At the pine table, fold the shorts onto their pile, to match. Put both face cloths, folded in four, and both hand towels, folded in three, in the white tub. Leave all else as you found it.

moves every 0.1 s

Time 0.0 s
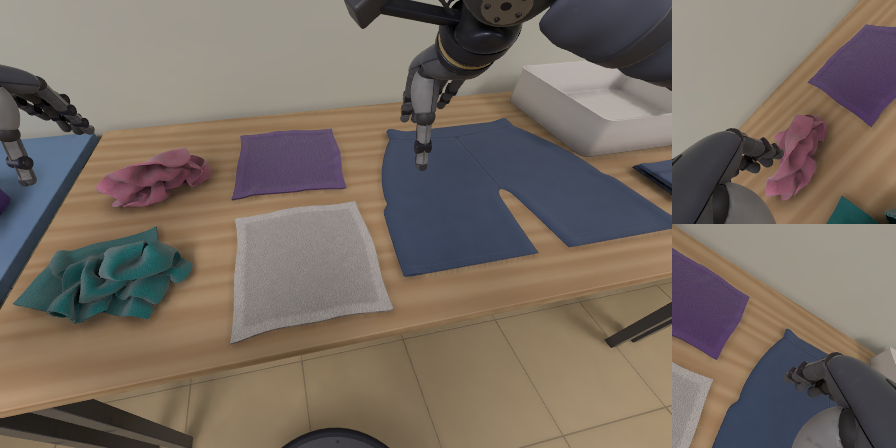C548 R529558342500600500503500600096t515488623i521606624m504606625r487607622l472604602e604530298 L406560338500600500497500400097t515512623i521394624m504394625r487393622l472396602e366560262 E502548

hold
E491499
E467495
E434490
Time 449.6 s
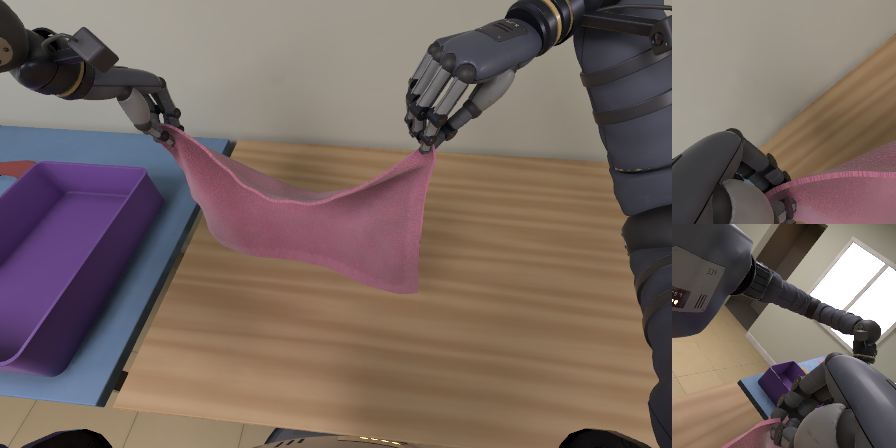C553 R530556322463591482418459461000t514545623i519557625m504549622r487551622l472553609e604577301 L436575348510599499474502403000t514453622i519443626m503446625r488451621l472449609e369545269 E500553

R504525487499491502500 L481477499500503507500t505478488e500492498
R503517491499493502500 L487484500500502506500
R501508495 L494492500
L498497500
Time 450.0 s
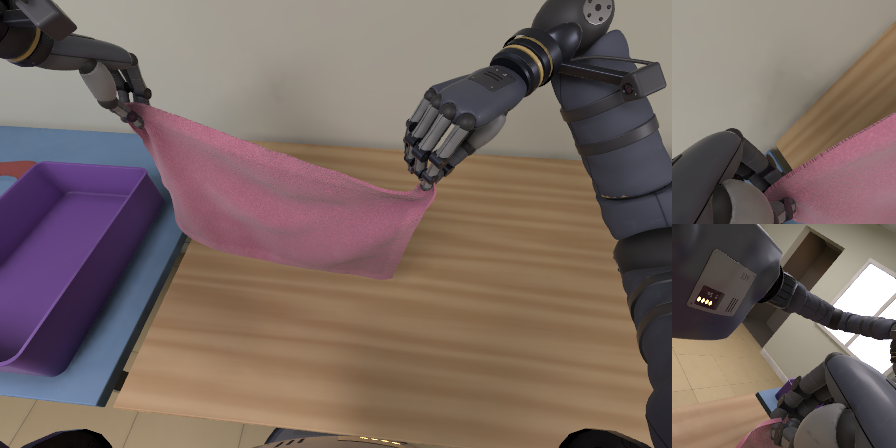C553 R531566317463590476425456451000t514545623i519557625m504549622r487551622l472553609e604583298 L428566348500600500471500404000t514453622i518443626m503446625r488451621l472449609e369542268 E500553

R500500500
hold
hold
hold
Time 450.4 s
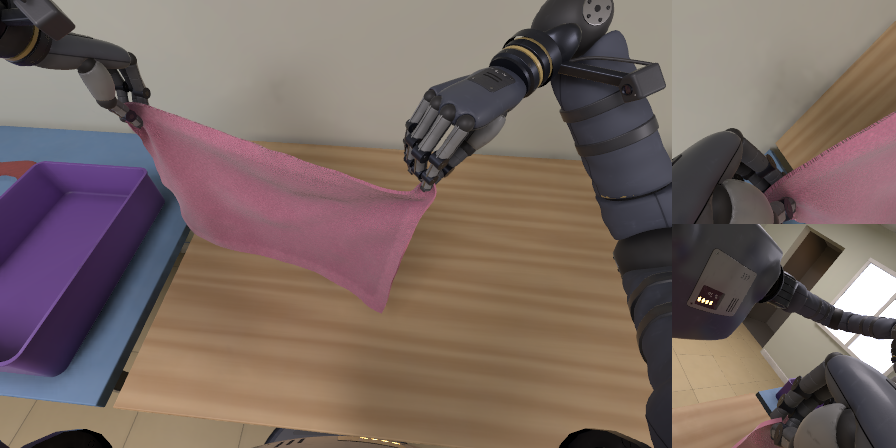C553 R531566317463590476425456451000t514545622i519557625m504549622r487551622l472553609e605583298 L428566348500600500471500404000t514453622i518443626m503446625r488451621l472449609e369542268 E500553

hold
hold
hold
hold
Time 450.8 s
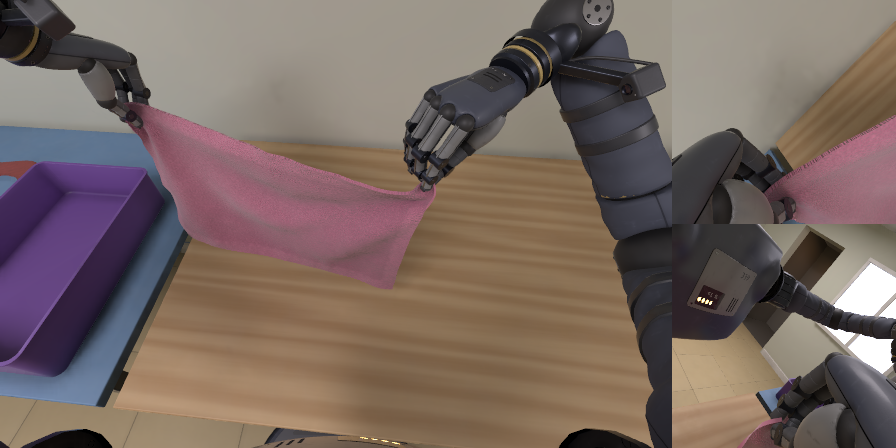C553 R531566317464590476424456451000t514545622i519557625m504549622r487551622l472553609e605582298 L428566348500600500471500404000t514453622i518443626m503446625r488451621l472449609e369542268 E500553

hold
hold
hold
hold
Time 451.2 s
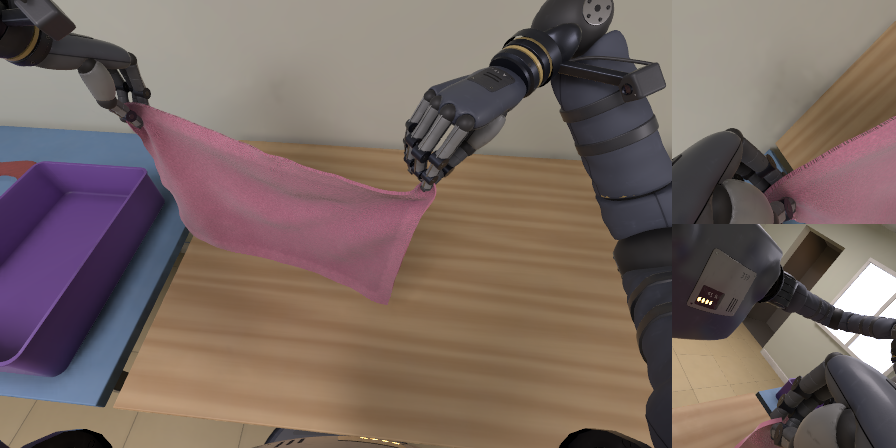C553 R531566317464590476424456451000t514545622i519557625m504549622r487551622l472553609e604582298 L428566348500600500471500404000t514453622i518443626m503446625r488451621l472449609e369542268 E500553

hold
hold
hold
hold
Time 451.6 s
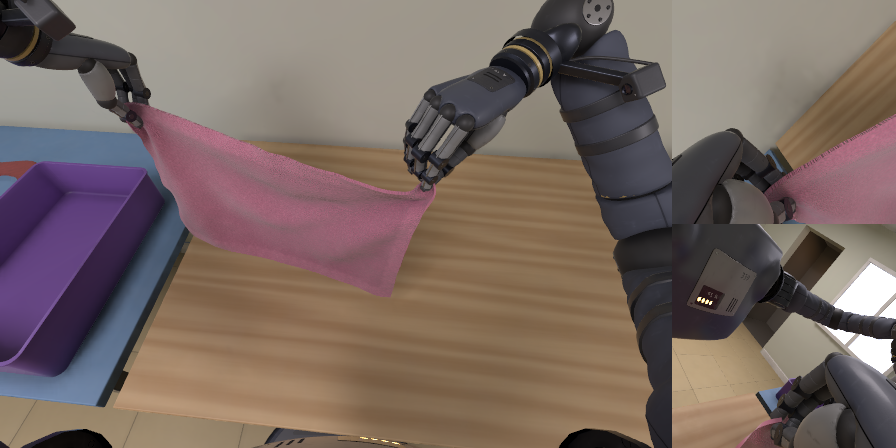C553 R531566317464590476424456451000t514545622i519557625m504549622r487551622l472553609e604582298 L428566348500600500471500404000t514453622i518443626m503446625r488451621l472449609e369542268 E500553

hold
hold
hold
hold
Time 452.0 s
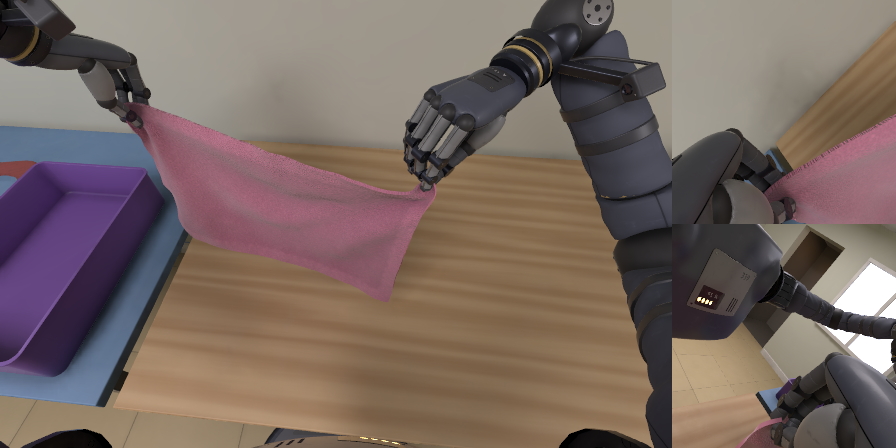C553 R531566317464590476424456451000t514545622i519557625m504549622r487551622l472553609e604582298 L428566348500600500471500404000t514453622i518443626m503446625r488451621l472449609e369542268 E500553

hold
hold
hold
hold
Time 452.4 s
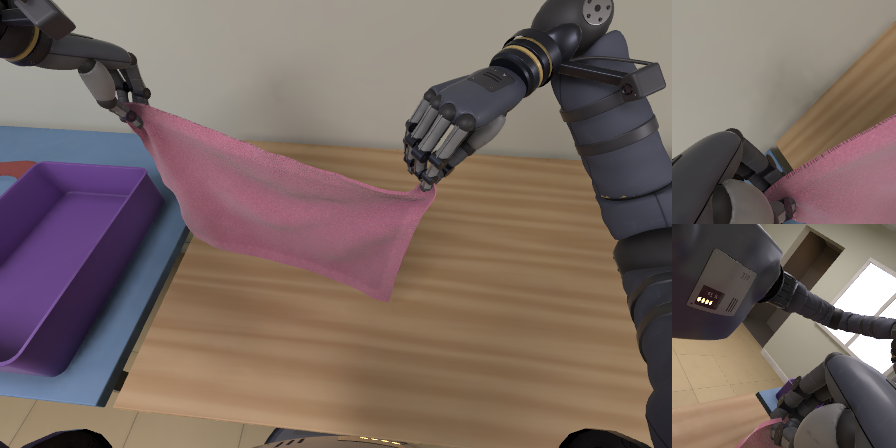C553 R531566317464590476424456451000t514545622i519557625m504549622r487551622l472553609e604582298 L428566348500600500471500404000t514453622i518443626m503446625r488451621l472449609e369542268 E500553

hold
hold
hold
hold
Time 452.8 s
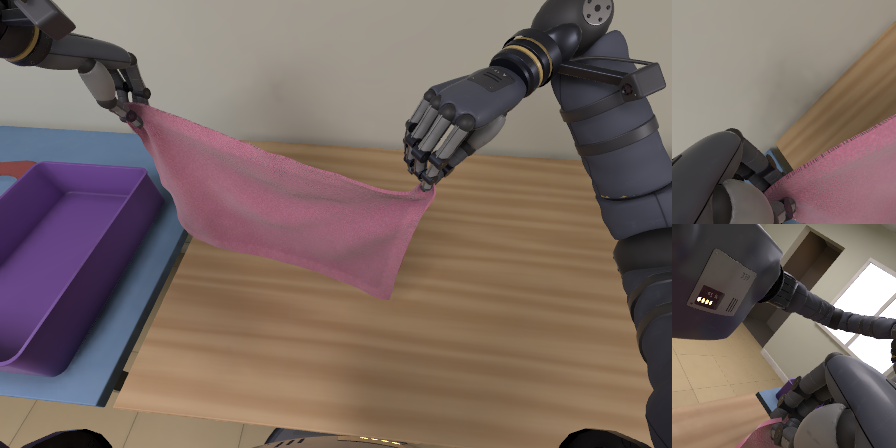C553 R531566317464590476424456451000t514545622i519557625m504549622r487551622l472553609e604582298 L428566348500600500471500404000t514453622i518443626m503446625r488451621l472449609e369542268 E500553

hold
hold
hold
hold
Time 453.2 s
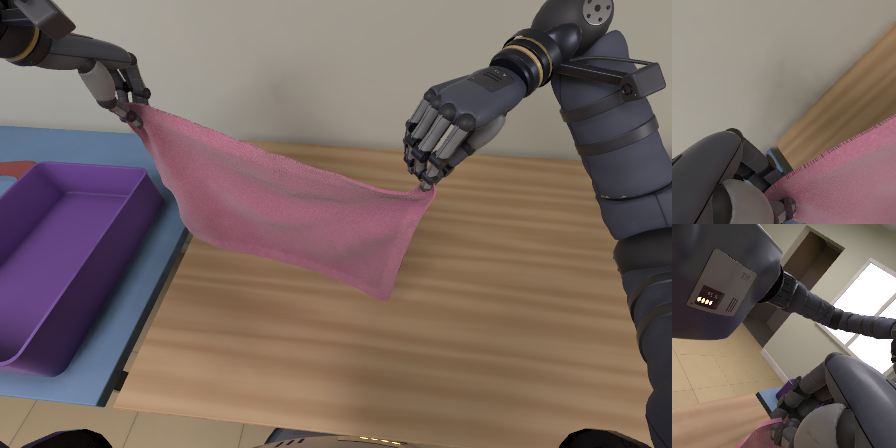C553 R531566317464590476424456451000t514545622i519557625m504549622r487551622l472553609e604582298 L428566348500600500471500404000t514453622i518443626m503446625r488451621l472449609e369542268 E500553

hold
hold
hold
B501500495
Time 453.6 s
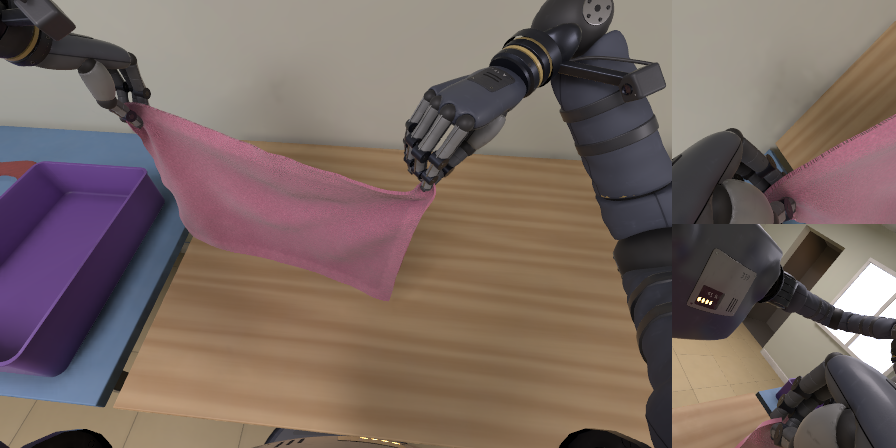C553 R531566317464590476424456451000t514545622i519557625m504549622r487551622l472553609e604582298 L428566348500600500471500404000t514453622i518443626m503446625r488451621l472449609e369542268 E500553

B502500483
B504500468
R503500500 L503500501 B506500455
B508500444
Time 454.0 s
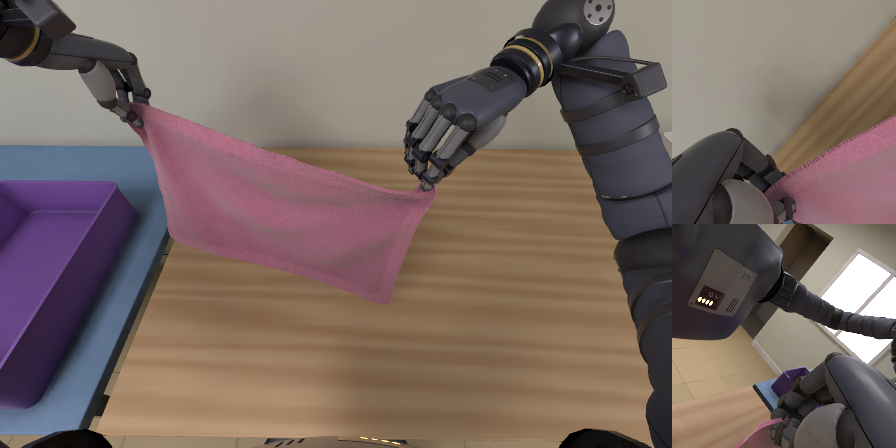C553 R531566317464590476424456451000t514545623i519557625m504549622r487551622l472553609e605582298 L428566348500600500471500404000t514453622i518443626m503446625r488451621l472449609e370542268 E500553

L502500501500501500500 B509499436
R501500500 L501499501 B510499430
B510499427
B510499426
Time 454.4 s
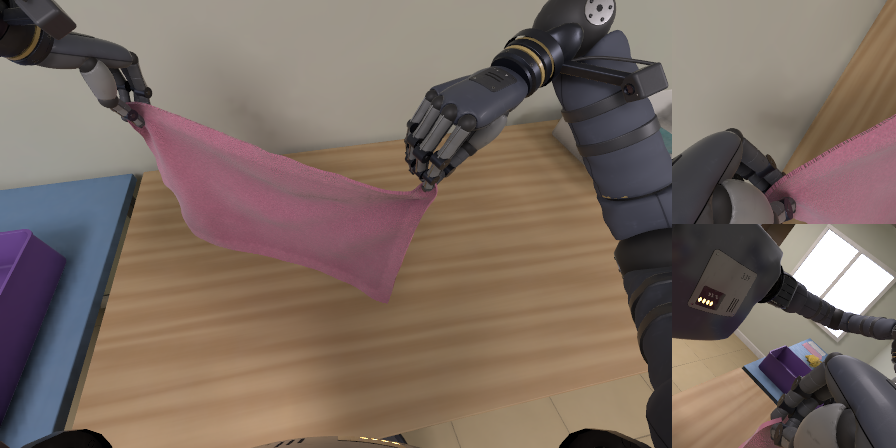C553 R531566317464590476424456451000t514545623i519557625m504549622r487551622l472553609e603582300 L428566348500600500470500405000t514453622i518443626m503446625r488451621l472449609e368542264 E500553

Li502521491 B510499428
B509499434
L500500499 B508499442
B507500452
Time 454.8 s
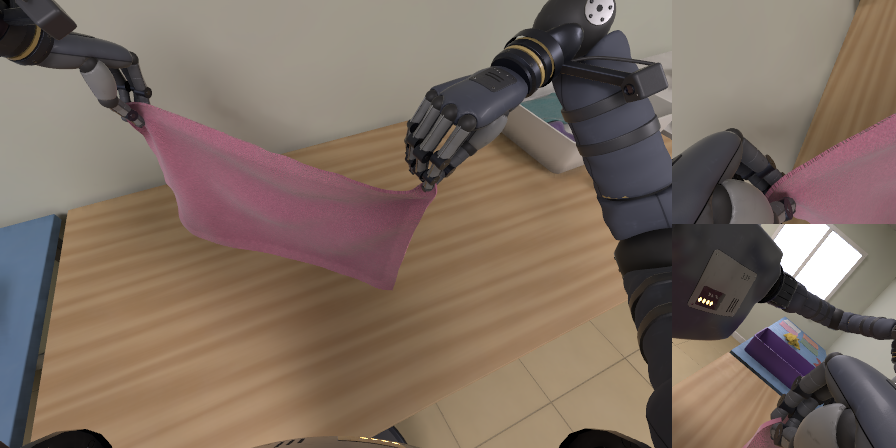C553 R531566317463590476425456451000t514545622i519557625m504549622r487551622l472553609e603582299 L428566348500600500470500405000t514453622i517443626m503446625r488451621l472449609e368542265 E500553

B505500464
L498500499 B503500477
B501500490
R498499499 L498499498
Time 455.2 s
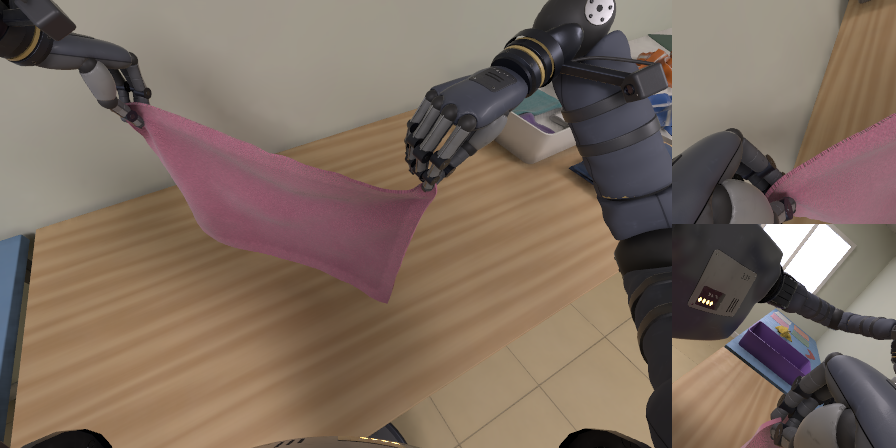C553 R531566317463590476425456451000t514545622i519557625m504549622r487551622l472553609e604583297 L428566348500600500470500405000t514453622i518443626m503446625r488451621l472449609e369542268 E500553

hold
hold
hold
hold
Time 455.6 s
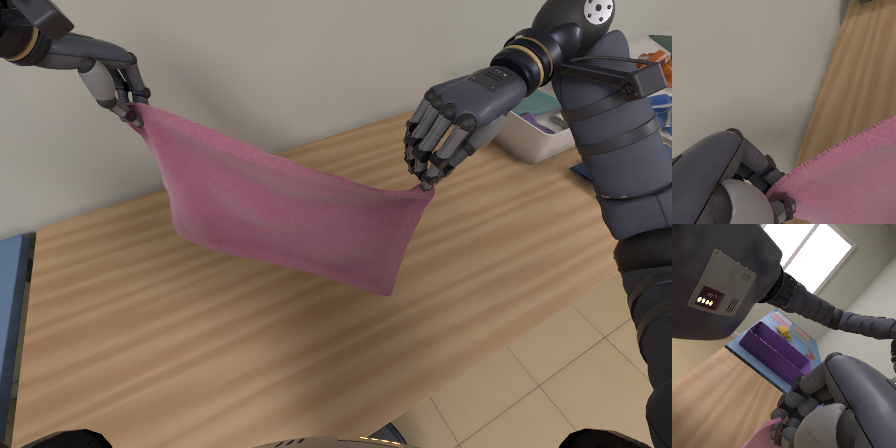C553 R531566317464590476424456451000t514545622i519557625m504549622r487551622l472553609e605582298 L428566348500600500470500405000t514453622i518443626m503446625r488451621l472449609e369542268 E500553

hold
hold
hold
hold
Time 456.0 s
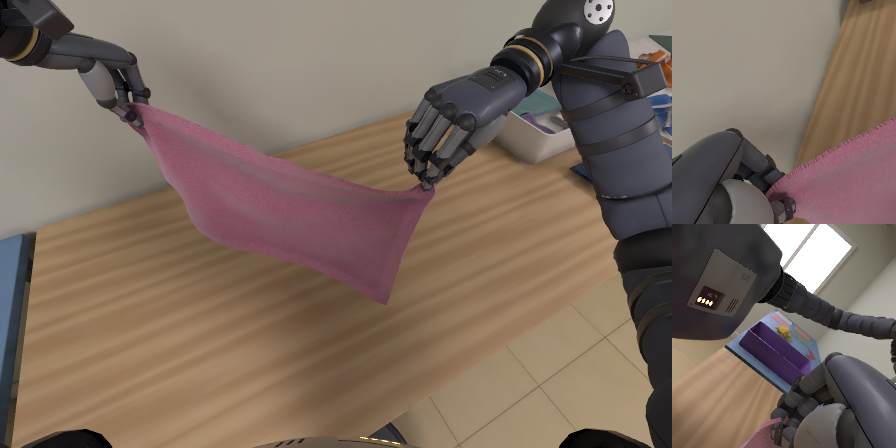C553 R531566317464590476424456451000t514545622i519557625m504549622r487551622l472553609e605582298 L428566348500600500470500405000t514453622i518443626m503446625r488451621l472449609e369542268 E500553

hold
hold
hold
hold
